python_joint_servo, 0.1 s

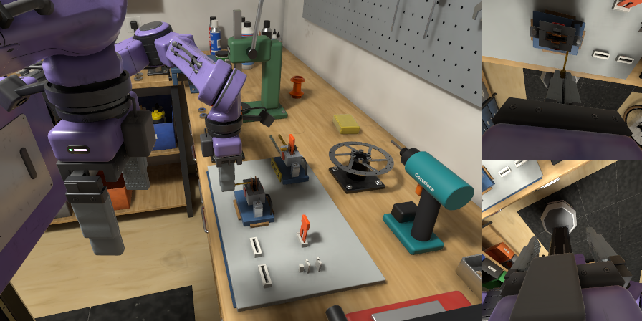R joints 146 38 72 116 101 110 -145, 346 -95 280, 0 0 -100, 0 -100 0, 94. L joints 108 52 79 116 -45 -106 -71, 444 171 113, 1 -1 -100, 21 -98 1, 8. Torso joints 749. Base. Camera 483 -368 527, -2 83 -55, 100 1 -1
right.servo_j([2.551, 0.669, 1.256, 2.021, 1.766, 1.913, -2.532])
right.gripper.move(0.094)
left.servo_j([1.882, 0.906, 1.385, 2.022, -0.787, -1.859, -1.242])
left.gripper.move(0.008)
torso.move(0.749)
base.move(0.000, 0.000, 0.000)

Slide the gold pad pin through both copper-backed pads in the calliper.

right.servo_j([2.551, 0.669, 1.255, 2.019, 1.764, 1.913, -2.533])
left.servo_j([1.878, 0.977, 1.367, 2.081, -0.808, -1.855, -1.257])
left.gripper.move(0.000)
